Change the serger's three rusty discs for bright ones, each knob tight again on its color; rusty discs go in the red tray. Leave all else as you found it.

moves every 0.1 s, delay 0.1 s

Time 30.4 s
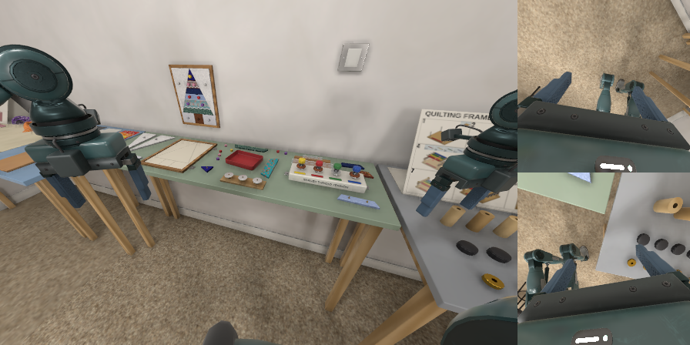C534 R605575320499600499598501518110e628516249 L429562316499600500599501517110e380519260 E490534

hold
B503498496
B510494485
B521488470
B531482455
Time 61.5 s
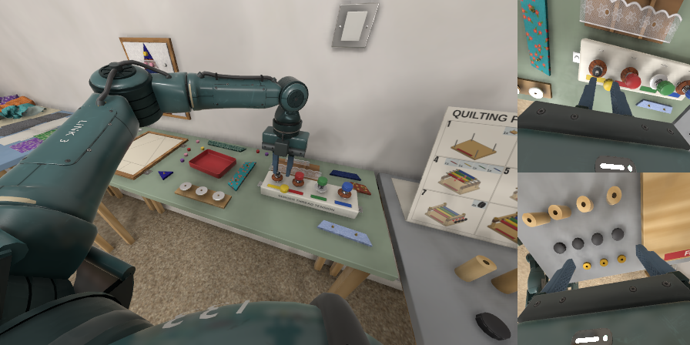C540 R636573255499600500594501465110e620514182 L517584351499600500593501464027e445526331 E521540

L497517507
L500514500
L500508500
hold
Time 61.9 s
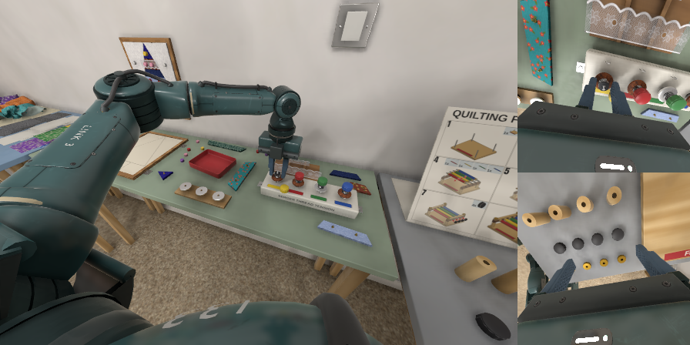C540 R636574255499600500594501465110e620514182 L516590354499600500593501464027e444529331 E521540

hold
L500500499500500500482
hold
L500500500
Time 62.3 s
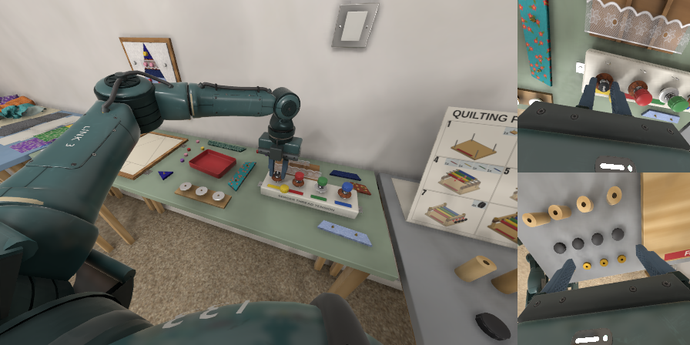C540 R636574255499600500594501465110e620514182 L516591354499600500593501464022e444529331 E521540

hold
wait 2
L500496500
L500491500
L501485500
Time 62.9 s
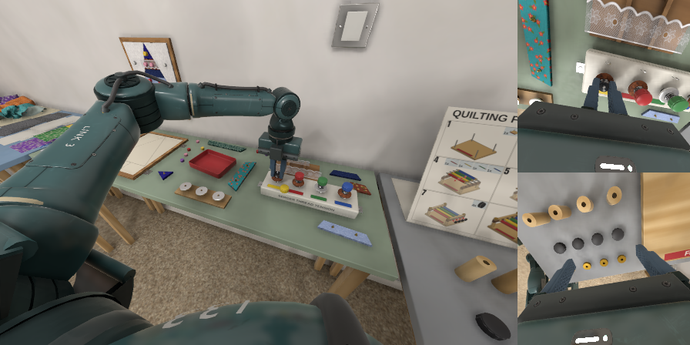C540 R636574255499600500594501465110e620514182 L515590354499600500593501464017e444529331 E521540

L503482501
L513487506
L525497511
L525512510
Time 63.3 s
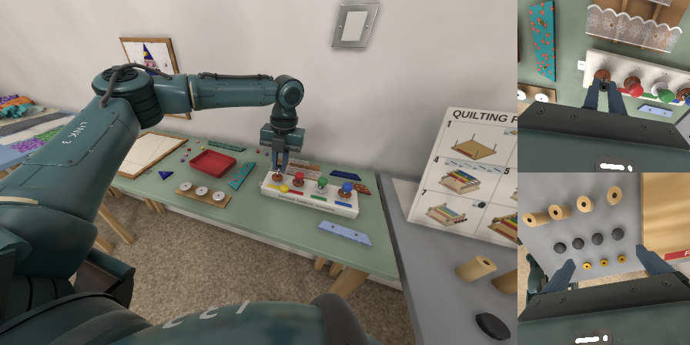C540 R637573255499600500594501465110e620514182 L518584355500600500593500464017e447527331 E521540

L519521508
L510524505e513509501
L504521502
L500514500
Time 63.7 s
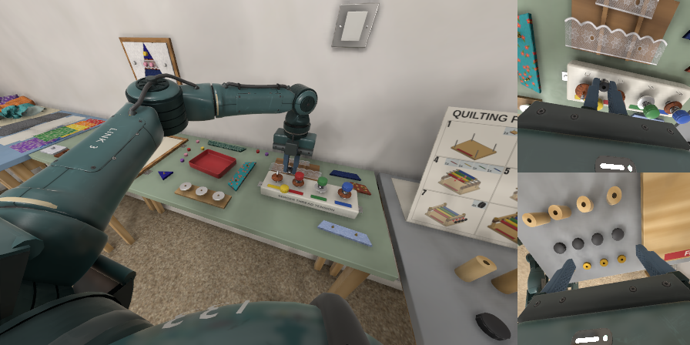C540 R636573255499600500594501465110e620514182 L526591359499600500593501464017e457531331 E521540

L500508499500500500511
L500503500
hold
hold
